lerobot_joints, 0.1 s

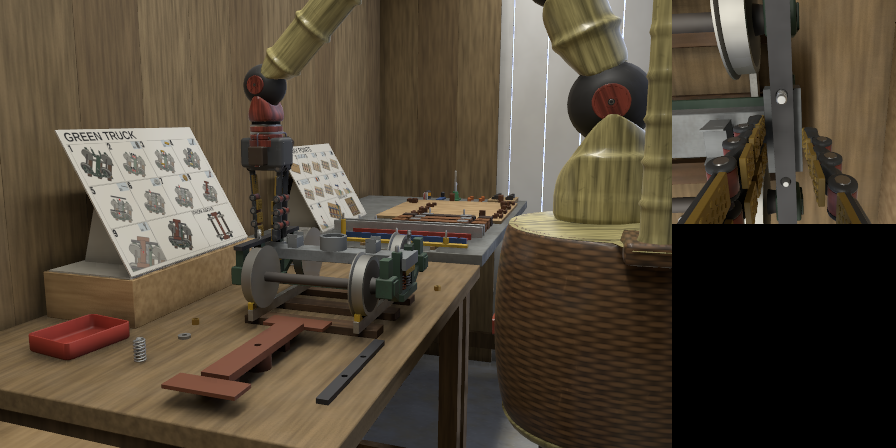R joints 0 22 31 82 0 45 -90, 648 -4 156, 0 0 -100, 100 0 0, 30. Torso joints 259. Base. Camera 62 1103 364, 37 -92 -16, -93 -37 -1
{"j1.pos": 0.5, "j2.pos": 22.4, "j3.pos": 30.6, "j4.pos": 81.7, "j5.pos": 0.0, "j6.pos": 45.0, "j7.pos": -90.3, "grip.pos": 23, "t1.pos": 258.9, "forward.pos": 0.0, "left.pos": 0.0, "turn_left.pos": 0.0}

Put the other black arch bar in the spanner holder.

{"j1.pos": 0.5, "j2.pos": 22.4, "j3.pos": 30.6, "j4.pos": 81.7, "j5.pos": 0.0, "j6.pos": 45.0, "j7.pos": -90.3, "grip.pos": 7, "t1.pos": 258.9, "forward.pos": 0.0, "left.pos": -0.1, "turn_left.pos": 0.0}
